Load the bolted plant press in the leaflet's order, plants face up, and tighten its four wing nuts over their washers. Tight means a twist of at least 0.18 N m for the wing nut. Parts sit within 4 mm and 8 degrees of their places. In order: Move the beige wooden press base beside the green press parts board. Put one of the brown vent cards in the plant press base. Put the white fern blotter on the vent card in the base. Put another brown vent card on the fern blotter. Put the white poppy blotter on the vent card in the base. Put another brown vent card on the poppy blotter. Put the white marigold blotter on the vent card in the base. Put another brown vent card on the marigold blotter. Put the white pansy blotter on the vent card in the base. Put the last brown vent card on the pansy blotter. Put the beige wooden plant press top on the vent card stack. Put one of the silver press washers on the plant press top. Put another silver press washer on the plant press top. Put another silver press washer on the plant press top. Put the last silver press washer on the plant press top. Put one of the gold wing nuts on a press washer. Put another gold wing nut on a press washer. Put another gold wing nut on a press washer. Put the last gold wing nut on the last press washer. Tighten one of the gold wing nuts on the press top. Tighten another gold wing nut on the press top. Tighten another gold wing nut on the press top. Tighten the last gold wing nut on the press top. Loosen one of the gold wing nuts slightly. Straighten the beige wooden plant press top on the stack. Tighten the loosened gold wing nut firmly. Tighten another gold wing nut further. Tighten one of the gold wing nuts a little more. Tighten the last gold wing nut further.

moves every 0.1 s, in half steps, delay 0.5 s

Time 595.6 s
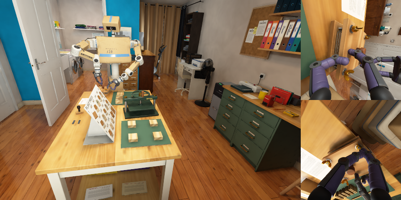C525 R353647657500600500560500580000t500528636i500535655e312552638 L383653646420555477447416485000t500500646i500489608e469579697

Ri500488499 Lt500496498
hold
hold
Rt500505496i500488499
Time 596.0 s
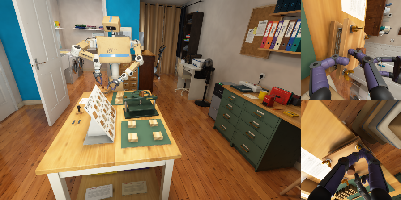C525 R353647657500600500560500580000t500527636i500535656e312552638 L383653646420555477447416485000t500500646i500489608e469579697

hold
hold
hold
hold
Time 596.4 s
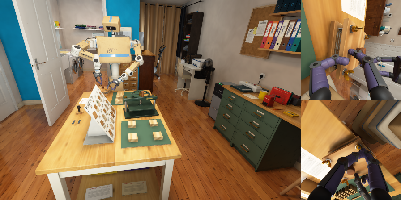C525 R353647657500600500560500580000t500527636i500535656e312552638 L383653646420555477447416485000t500500646i500489608e469579697

hold
hold
hold
Ri500488498
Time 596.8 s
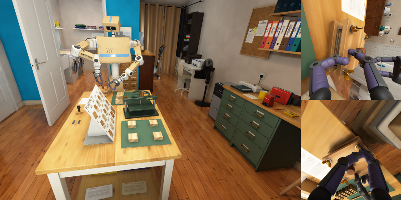C525 R353647657500600500560500580000t500527636i500535656e312552638 L383653646420555477447416485000t500500646i500489608e469579697

hold
Rt500505496
Ri500487499 Lt500496498
hold
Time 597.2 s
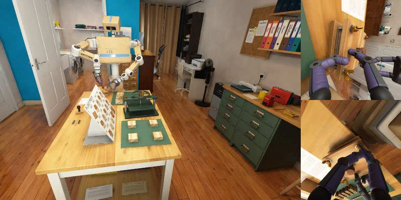C525 R353647657500600500560500580000t500527636i500535656e312552638 L383653646420555477447416485000t500500646i500489608e469579697

Ri500487500
Rt500504496
Ri500487500
R501496503
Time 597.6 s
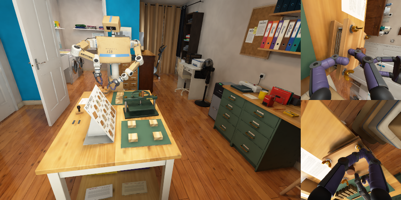C525 R353647657500600500560500580000t500528635i500535655e312552638 L383653646420555477447416485000t500500646i500489608e469579697

R501486503 L501504503
R504472502500502500500i500488499 L500508504
R519460497500516500500 L502514505
R539454494500536500500i500488499e542458491 L502516505
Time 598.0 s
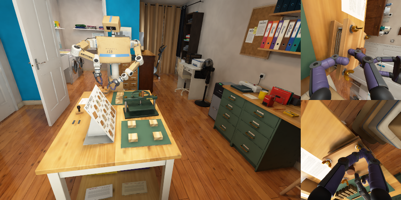C525 R353647657500600500560500580000t500528636i500535656e312552638 L383653646420555477447416485000t500500646i500489608e469579697

R563464489500554500500e564458492 L500516504
R580478485500564500500i500488499e577474497 Lt500492496
R581496486500566500500
R573508486500562500500 L500510504t500490496
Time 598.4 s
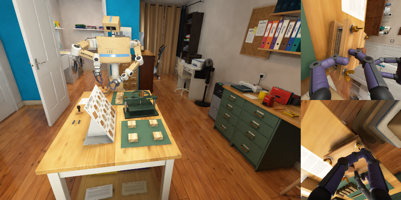C525 R355643657500600500564500577000t500527636i500534656e312549637 L383653645419554477448416485000t500502647i500489608e468579697

R551522491498546499500
R528534496499528497500 Lt500489495
R511534500 Lt500488495
R502526501 Lt500487494
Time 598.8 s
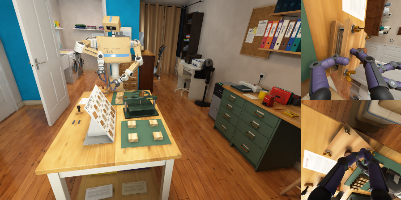C525 R369638654500600500589500545000t500527636i500534656e327544636 L383654646419554476448416485001t500506648i500489608e468580697

R499512502498500499500t500505495i500488500 Lt500486494
Lt500486494
R499498502i500488500 Lt500485493
R497498501500500500500 Lt500484493
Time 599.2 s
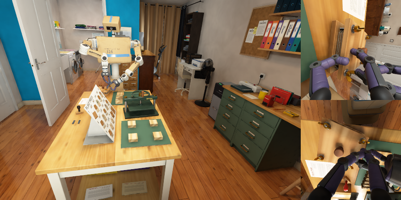C525 R377644653500600500597500523000t500527636i500534656e333548638 L383654646419554476448416485001t500506648i500489608e468580697

Lt500483492
Lt500482492
Rt500506495 Lt500482491
Ri500487498
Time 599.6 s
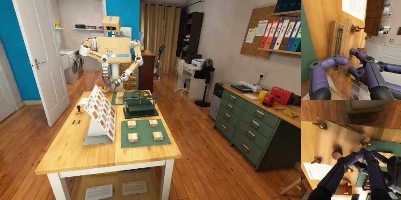C525 R377646653500600499597500522000t500527636i500534656e333551638 L382654645419554476448416485000t500505648i500489608e468580697

Ri500488498 Lt500482490
Rt500506495
Ri500489499 Lt500482490
Lt500482489
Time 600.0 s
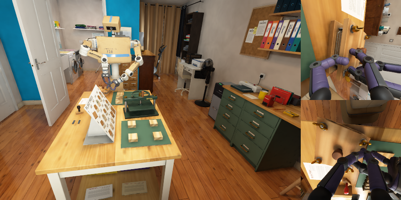C525 R377646653500600500598500522000t500527636i500534656e333551638 L382653645419553476449415486000t500503648i500489608e468580697

Ri500488500 Lt500482489
Rt500505495 Lt500481489
Ri500488500
hold
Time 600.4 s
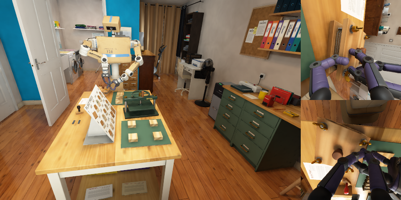C525 R377646653500600500598500522000t500527636i500534655e333551638 L382653645419553476449415486000t500502647i500489608e468580697

hold
hold
Rt500506496i500488499 Lt500481489
hold
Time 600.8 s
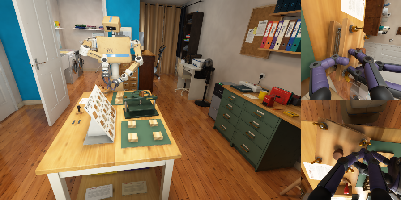C525 R377646653500600500598500522000t500527636i500534656e333551638 L382653645418553476449415486000t500501647i500489608e468580697

hold
hold
hold
Ri500488498
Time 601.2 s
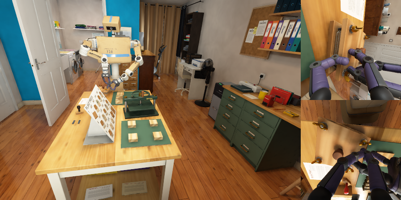C525 R377646653500600500598500522000t500527636i500534656e333551638 L382653645419553476449415486000t500501646i500489608e468580697

hold
Ri500488499
Lt500482489
hold
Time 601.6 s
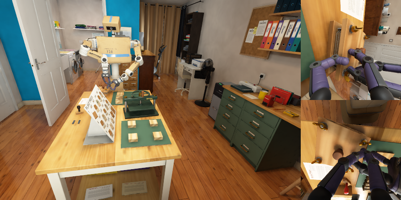C525 R377646653500600500598500522000t500527636i500535656e333551638 L382653645419553476449415486000t500500646i500489608e468580697

Rt500504495
Ri500487500 Lt500482489
hold
Rt500505495i500488500
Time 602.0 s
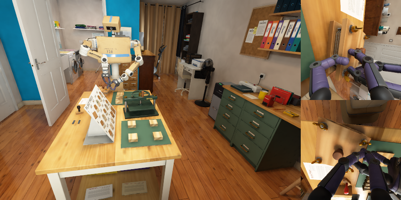C525 R377646653500600500598500522000t500528636i500535655e333551638 L382653645419553476449415486000t500500646i500489608e468580697

hold
Rt500506495
hold
Lt500483490
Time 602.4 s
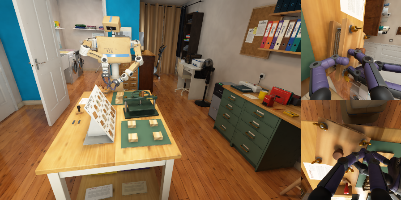C525 R377646653500600500598500522000t500527636i500534656e333551638 L382653645418553476449415486000t500499646i500489608e468580697

Rt500506495
Ri500488499
Rt500506496
hold
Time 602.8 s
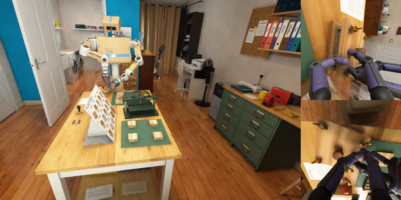C525 R377646653500600500598500522000t500527636i500534656e333551638 L382653645419553476449415486000t500499646i500489608e468580697

hold
Lt500483490
Rt500505495i500488499
hold
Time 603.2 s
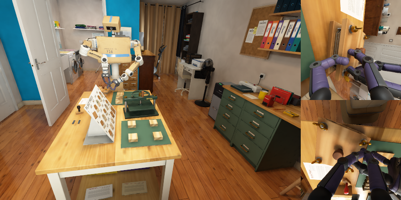C525 R377646653500600500598500522000t500527636i500534656e333551638 L382653645419553476449415486000t500499646i500489608e468580697

Lt500483491
hold
hold
Lt500483490
Ri500488499
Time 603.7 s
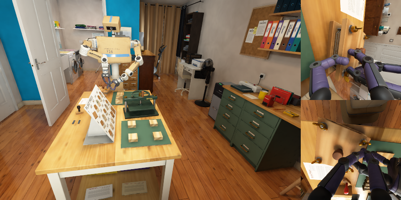C525 R377646653500600500598500522000t500527636i500535656e333551638 L382653645419553476449415486000t500500646i500489608e468580697

hold
hold
hold
Rt500505496
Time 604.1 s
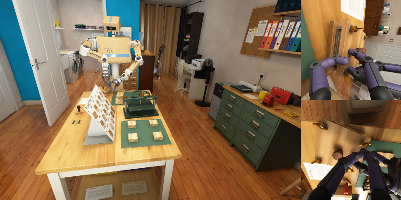C525 R377646653500600500598500522000t500527636i500534656e333551638 L382653645419553476449415486000t500500647i500489608e468580697

Ri500488498 Lt500482489
Ri500488499
hold
R487498510
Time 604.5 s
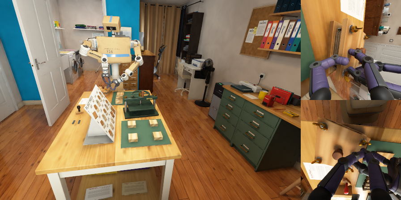C525 R377646653500600499598500522000t500527636i500534656e333551638 L382653645419553476449415486000t500500646i500489608e468580697

R475500520t500505495
R474500531i500488500
R485500537
R503500540i500487500
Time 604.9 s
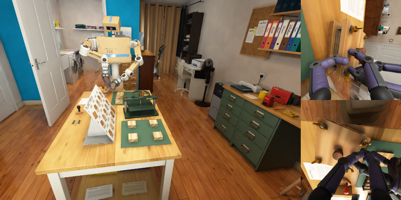C525 R377646653500600500598500522000t500528636i500534655e333551638 L382653645419553476449415486000t500500646i500489608e468580697

R519500538i500485499
R534498523i500484499 Lt500484491
R540498501i500488500
R532498481t500506494i500490500
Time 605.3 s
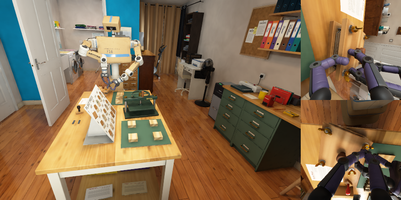C525 R373646656501600499598500522000t500528636i500535656e331552638 L382653645419553476449415486000t500499646i500489608e468580697

R518498466
R499498465i500488499e489488495
R482498469i500488499e477488493
R468498483i500485498e469490492
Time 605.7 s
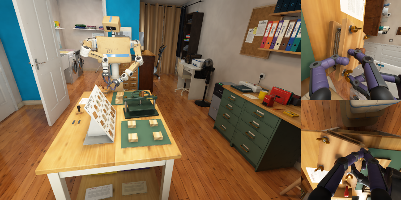C525 R376647661500600499598500522000t500526637i500532656e335553639 L382653645419553476449415486000t500499646i500489608e468580697

R460500499t500506495i500480498
R465500516i500479498
R474500531i500476497
R492498540i500475496
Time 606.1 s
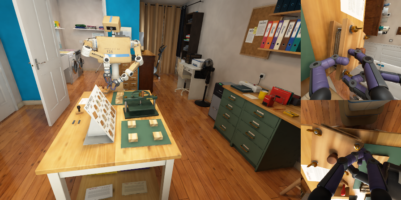C525 R380647656500600500597500522000t500526636i500535657e336551639 L382653645418553476449415486000t500500646i500489608e468580697

R512498539t500507494i500482498
R529498525t500506495i500489499
R539500510t500507494i500491499
R534500490i500491500
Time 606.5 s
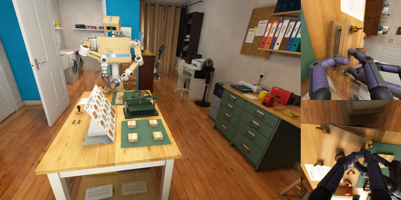C525 R374647655501600499598499522000t500526636i500534656e331551638 L383653645418553476449415486000t500500646i500489608e468580697

R526498474t500507493 Lt500484491
R505498466
R487498464i500487499
R470498477i500485499
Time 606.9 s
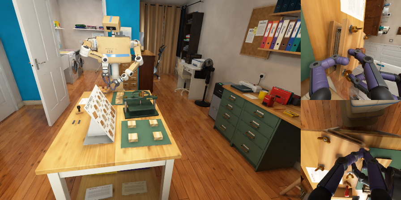C525 R376647661500600499598500522000t500525637i500531656e336553639 L382653645419553476449415486000t500500646i500489608e468580697

R462500493t500506495i500482499
R464500513i500478498
R471500529t500507494i500477497
R487500538t500507494i500474496
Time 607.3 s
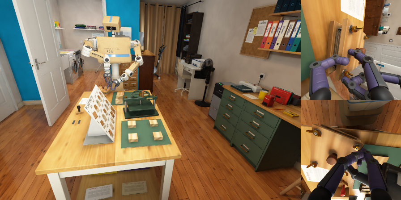C525 R380647657500600500597500523000t500526636i500535656e337552639 L383653645419553476449415486000t500500646i500489608e468580697

R505500541t500509492i500483498
R524498531t500506494i500489499
R536498517t500507494i500491500 Lt500485491
R536498495t500508493e530496506
